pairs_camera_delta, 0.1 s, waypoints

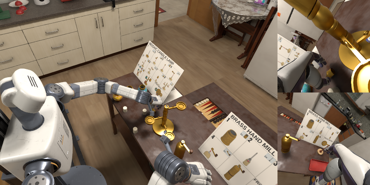R 189 321 708, 0 69 72, 98 -16 15, 96, tips 15 -12 123, 21 106 124, 4 106 125, -13 107 122, -28 104 102. L 104 106 1261, -10 49 87, -92 29 -27, 41, tips 15 -19 124, 24 -74 125, 6 -75 125, -10 -40 66, -21 -39 59. Base. Camera 1044, 0 -69 -72

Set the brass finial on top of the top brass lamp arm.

R: position x=+0 y=-1 z=+0 | L: position x=-2 y=+12 z=+19 rotation rx=-0.2 ry=-0.1 rz=-0.3 grip=-2 thumb thumb_x=+0 thumb_y=-3 thumb_z=+0 index index_x=+0 index_y=+3 index_z=+0 middle middle_x=+0 middle_y=+3 middle_z=+0 little little_x=+0 little_y=-1 little_z=-1 | base forward=+0 left=+0 turn_left=+0.0
